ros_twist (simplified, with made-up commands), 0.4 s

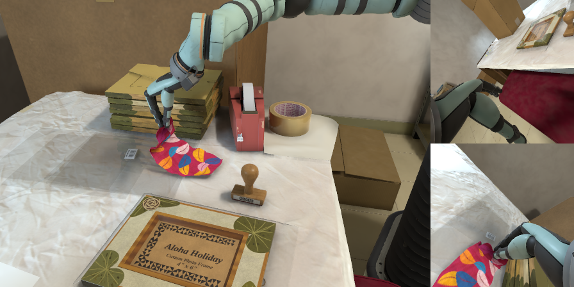R 585 -603 96, 0 0 -100, 26 -96 0, 0, tips 12 35 106, 16 43 106, 4 41 106. L 464 -60 126, 0 0 -100, -100 0 0, 81, tips 13 10 103, 18 -89 104, 3 -89 105. Camera 996 -151 418, -67 -52 -53, -61 80 -2

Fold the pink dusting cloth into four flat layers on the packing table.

right_twist: {linear: {x: -0.033, y: 0.124, z: 0.165}, angular: {x: 0.00, y: 0.00, z: 0.00}}
right_gripper: {position: 0.000}
right_thumb: {thumb_x: 0.000, thumb_y: 0.000, thumb_z: 0.000}
right_index: {index_x: 0.000, index_y: 0.000, index_z: 0.000}
right_middle: {middle_x: 0.000, middle_y: 0.000, middle_z: 0.000}
left_twist: {linear: {x: 0.000, y: 0.000, z: 0.000}, angular: {x: 0.00, y: 0.00, z: 0.00}}
left_gripper: {position: 0.081}
left_thumb: {thumb_x: 0.000, thumb_y: 0.000, thumb_z: 0.000}
left_index: {index_x: 0.000, index_y: 0.000, index_z: 0.000}
left_middle: {middle_x: 0.000, middle_y: 0.000, middle_z: 0.000}
